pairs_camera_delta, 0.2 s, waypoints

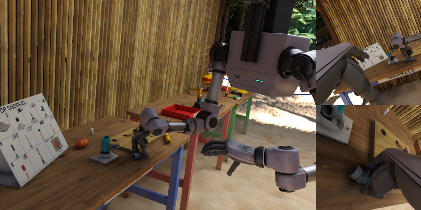R -86 243 1444, 14 97 18, -61 -6 79, 29, tips 15 23 124, 22 67 126, 5 67 125, -11 40 67, -27 38 59. L 208 191 1007, -57 57 59, 68 73 -5, 96, tips 15 12 123, 26 -105 124, 5 -106 125, -16 -106 122, -40 -102 103. Base. Camera 587, 11 -97 -22

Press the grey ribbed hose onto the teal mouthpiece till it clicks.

R: grip=-15 thumb thumb_x=+0 thumb_y=+4 thumb_z=-1 index index_x=+0 index_y=-3 index_z=-1 middle middle_x=+0 middle_y=-1 middle_z=-1 ring ring_x=+0 ring_y=-1 ring_z=-1 little little_x=+0 little_y=+0 little_z=+0 | base forward=+0 left=+0 turn_left=+0.0
